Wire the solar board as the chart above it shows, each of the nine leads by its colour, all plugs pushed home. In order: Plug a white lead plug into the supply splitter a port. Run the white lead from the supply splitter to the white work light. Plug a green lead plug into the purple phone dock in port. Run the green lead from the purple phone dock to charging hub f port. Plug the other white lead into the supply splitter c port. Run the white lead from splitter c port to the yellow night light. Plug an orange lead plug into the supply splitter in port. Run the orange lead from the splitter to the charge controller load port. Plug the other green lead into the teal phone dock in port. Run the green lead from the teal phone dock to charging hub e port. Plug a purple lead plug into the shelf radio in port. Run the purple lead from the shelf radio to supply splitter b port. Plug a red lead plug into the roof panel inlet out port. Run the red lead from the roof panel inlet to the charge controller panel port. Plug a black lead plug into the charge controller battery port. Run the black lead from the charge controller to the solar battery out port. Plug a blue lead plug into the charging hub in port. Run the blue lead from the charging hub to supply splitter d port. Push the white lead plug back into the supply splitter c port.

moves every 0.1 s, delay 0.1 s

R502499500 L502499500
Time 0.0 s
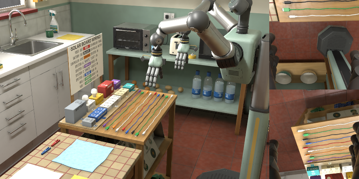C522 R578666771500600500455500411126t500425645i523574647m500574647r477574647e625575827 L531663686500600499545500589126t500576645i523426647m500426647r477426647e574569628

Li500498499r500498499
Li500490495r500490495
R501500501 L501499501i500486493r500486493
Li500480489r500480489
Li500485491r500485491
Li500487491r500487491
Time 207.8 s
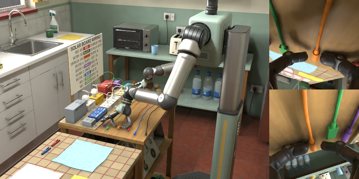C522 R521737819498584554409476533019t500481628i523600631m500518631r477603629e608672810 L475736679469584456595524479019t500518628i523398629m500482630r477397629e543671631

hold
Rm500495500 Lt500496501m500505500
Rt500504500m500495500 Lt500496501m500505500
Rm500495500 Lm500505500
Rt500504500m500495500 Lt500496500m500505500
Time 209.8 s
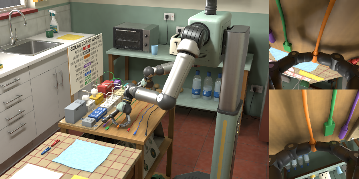C522 R521734818496584554409475533006t500486629i523592638m500509631r477588640e609671811 L475734680468584456594525479006t500514629i523413640m500490631r477408638e542671630

R501486500 L500486500i500499499
R501491500 L501491499
Ri500506496r500502499 L501496499
L501499500
hold
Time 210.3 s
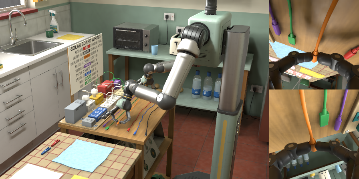C522 R521729818496584554409475533006t500486629i523590639m500509631r477589639e610671812 L475729680468584456594525479006t500514629i523410639m500491630r477406637e542670629

hold
hold
hold
R500491497499501505500m500495497 L502497500504500503500t500497498i500499500m500504498r500498498
R499483493497502511500t500505497i500500499m500492495r500497502 L502495500508499507500t500495497i500502501m500507496r500499499
R498478488495503514500t500506496i500498502m500490494r500494503 L502493500511498510500t500494497i500506503m500509495r500501501
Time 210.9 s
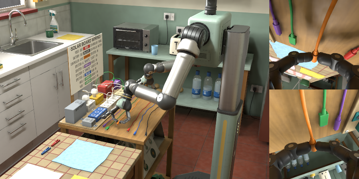C522 R520728818494584554410473534006t500486629i523595636m500509631r477591638e610671812 L475728680466584458594527480006t500514629i523410638m500491630r477407637e542670628

R495476485495504516500i500497502r500493504 L503493500512499511500i500507504r500501501
R490476482495504518500i500498502r500493504 L502493500513499511500i500506503r500502501
R487478480495503518500i500498501r500493503 L500493501514498510500i500505503
R484479476495502518500i500497502r500494503 L500493501514498510500i500505503
R482480474495502517500 L500493500514498510500i500504502r500504502
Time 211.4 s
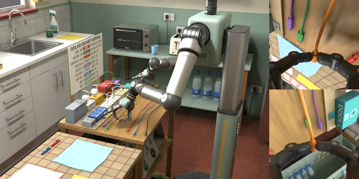C522 R515716809471584547424450542006t500486629i523591639m500509631r477582643e616670816 L475725681451584477587548491006t500514629i523417642m500490631r477411640e547665617

R479481471494501517500 L499493500515498509500i500504502r500505503
R477483470493501517500 L499493500515499508500r500506503
R475484468492500517500 L499493501515499507500t500493496m500510494r500505503
R474485467492499516500 L497493500515498507500t500494496m500509495r500504502
R472487465490498516500 L496493499516498506500r500504502
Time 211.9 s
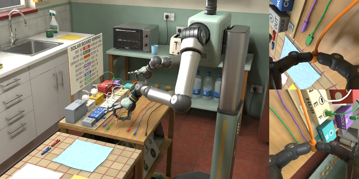C522 R502706793446575538444434551006t500486629i523586642m500509631r477579645e608664821 L474721682439579498579561510006t500514629i523422645m500490631r477417643e560664609

R470489465489498515500 L495492499517498505500r500502501
R471491465487497513500t500507496m500489493r500499500 L495492499517498504500m500510494r500502501
R470492465486496512500t500508495m500487492e497515475 L495492499516498503500m500509495
R471495466486496511500t500509495m500485491 L494492499517499502500
R470497467485496510500t500511494m500483489 L493492498517499501500r500501500
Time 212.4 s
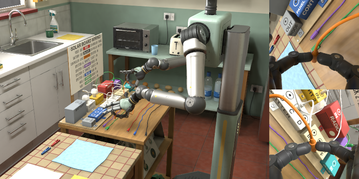C522 R485701773427565520459435564006t500486629i523586642m500509631r477578645e601668813 L471717682432571519572561532006t500514629i523422645m500490631r477420645e575665609

R471500469483495508500t500512493m500482488 L493492498517499499500t500493496m500510494
R473501471483495507500t500513492m500480486e496512472 L493491498517499498500t500494497m500509495r500501500
R475503473483495505500e492508476 L492491498517500497500t500493496m500510494r500501500
R475505475482494504500e490505477 L492490498517500497500t500494496m500509495
R477508478482494503500t500513491 L492489498517500496500
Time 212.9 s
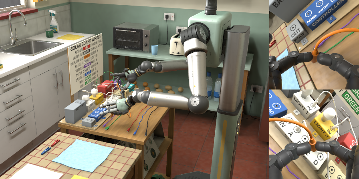C522 R468700755417556495462451578005t500486629i523586642m500509631r477578645e598674797 L466712681433563540573546551006t500514629i523422645m500490631r477422645e577664606

R480510480482495501500 L492489497516501494500
R482513482482495500500 L492489497516501493500
R484514485482495500500 L493489497515501493500e486494494
R486516487482495499500 L494489497514502492500
R488517489482495499500 L494488497514503491500
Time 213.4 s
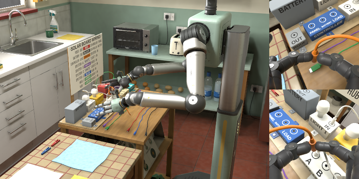C522 R457706743418548469455478586005t500486629i523586642m500509631r477578645e591674787 L462707680440555558577520560006t500514629i523422645m500490631r477422645e573661604

R492515492485496499500 L495490497512502493500
R495510495490498499500 L497493498508501495500
R499505498495499499500t500510493m500485490r500499501 L500495500504501497500
Rt500507496m500489494
hold
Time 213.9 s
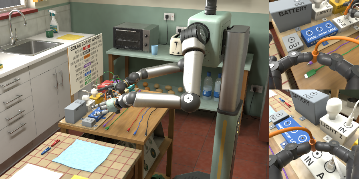C522 R452713738421541454449500586005t500486629i523586642m500509631r477578645e584672783 L459703679449550570581500559006t500514629i523422645m500490631r477422645e567659602

hold
hold
hold
R498506503500498498500t500508496m500488493r500501500 L501499500
R495512504500497496500t500508495
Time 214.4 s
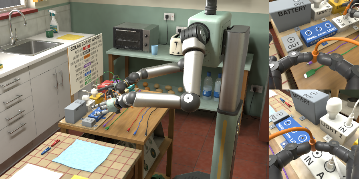C522 R452713738421541454449500586005t500486630i523586642m500509631r477577646e584672783 L459703679449550570581500559006t500514629i523422645m500490631r477422645e567659602

R495512503
R498510500501500499500m500487492
R500505499
hold
hold
